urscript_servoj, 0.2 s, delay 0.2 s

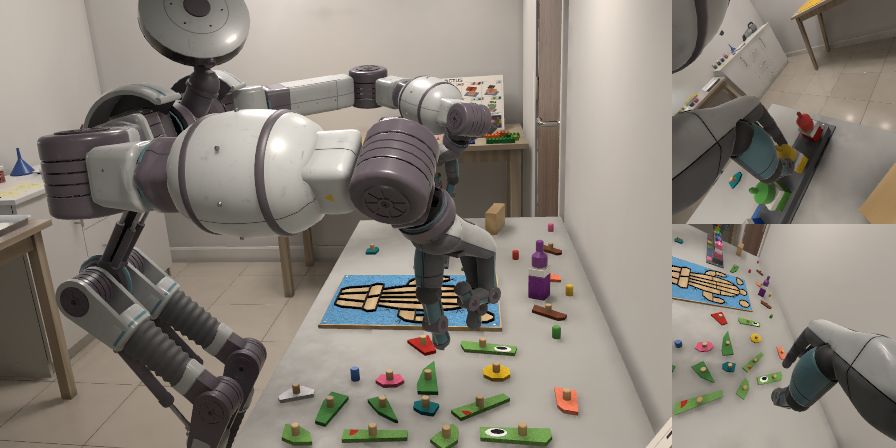R joints 137 73 -104 62 128 -75 -67, 743 -675 193, 0 0 -100, 62 78 0, 25, tips 21 26 154, 23 89 155, 9 54 93. L joints 127 43 -101 96 104 -116 -161, 672 272 99, 0 0 -100, 82 -58 0, 10, tips 22 -37 153, 23 -79 155, 9 -55 79. Torso joints 344. Base. Camera 766 -1417 557, -21 93 -29, 98 20 -8
servoj([2.3896, 1.2672, -1.8128, 1.0772, 2.2304, -1.3109, -1.1691]) # right
rq_move(201) # right
set_thumb([0.021, 0.026, 0.154]) # right
set_index([0.023, 0.089, 0.155]) # right
set_middle([0.009, 0.054, 0.093]) # right
servoj([2.2203, 0.7501, -1.7700, 1.6763, 1.8106, -2.0329, -2.8084]) # left
rq_move(233) # left
set_thumb([0.022, -0.037, 0.153]) # left
set_index([0.023, -0.079, 0.155]) # left
set_middle([0.009, -0.055, 0.079]) # left
set_torso([0.344])
set_base([0.000, 0.000, 0.0000])

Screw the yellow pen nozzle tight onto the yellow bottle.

servoj([2.3641, 1.2677, -1.7747, 1.0760, 2.2157, -1.3180, -1.1637]) # right
set_thumb([0.021, 0.026, 0.153]) # right
servoj([2.2622, 0.7421, -1.8320, 1.6776, 1.8279, -2.0004, -2.8298]) # left
rq_move(231) # left
set_thumb([0.022, -0.035, 0.153]) # left
set_index([0.023, -0.080, 0.155]) # left
set_middle([0.009, -0.056, 0.079]) # left
set_base([0.000, 0.000, -0.0003])
